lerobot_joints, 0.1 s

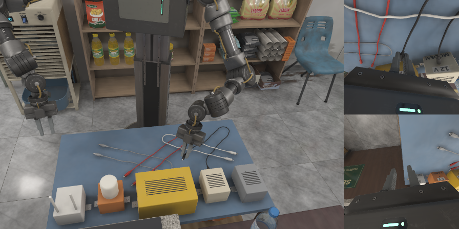R joints 86 46 -124 99 -34 -17 112, 556 -315 141, 34 16 -93, -42 91 0, 29. L joints 25 33 -36 95 -65 -51 83, 514 252 63, 35 -13 -93, 35 94 0, 10. Torso joints 856. Base. Camera 1202 229 937, -73 -5 -69, -12 99 6
{"right_j1.pos": 86.0, "right_j2.pos": 46.0, "right_j3.pos": -123.7, "right_j4.pos": 98.9, "right_j5.pos": -33.7, "right_j6.pos": -17.1, "right_j7.pos": 111.7, "right_grip.pos": 27, "left_j1.pos": 25.0, "left_j2.pos": 33.3, "left_j3.pos": -36.2, "left_j4.pos": 94.7, "left_j5.pos": -65.1, "left_j6.pos": -51.1, "left_j7.pos": 82.6, "left_grip.pos": 10, "t1.pos": 855.8, "forward.pos": 0.0, "left.pos": 0.0, "turn_left.pos": 0.0}

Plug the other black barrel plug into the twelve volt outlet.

{"right_j1.pos": 86.0, "right_j2.pos": 46.1, "right_j3.pos": -123.7, "right_j4.pos": 98.7, "right_j5.pos": -33.6, "right_j6.pos": -16.9, "right_j7.pos": 111.6, "right_grip.pos": 27, "left_j1.pos": 29.0, "left_j2.pos": 23.7, "left_j3.pos": -36.1, "left_j4.pos": 91.9, "left_j5.pos": -74.1, "left_j6.pos": -63.5, "left_j7.pos": 102.9, "left_grip.pos": 0, "t1.pos": 855.7, "forward.pos": 0.0, "left.pos": 0.0, "turn_left.pos": 0.0}
